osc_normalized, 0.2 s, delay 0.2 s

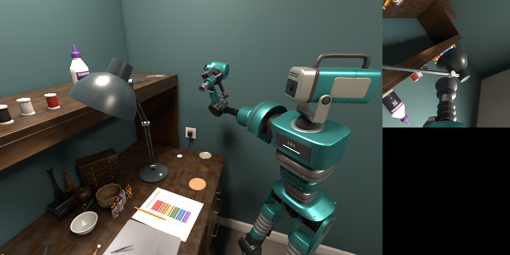R 322 -263 581, 81 51 -28, -41 84 35, 40. Camera 669 345 737, -41 -81 -42, -90 44 1

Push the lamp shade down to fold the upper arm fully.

[0.175, 0.069, 0.003, 0.155, -0.172, 0.001, -1.00]
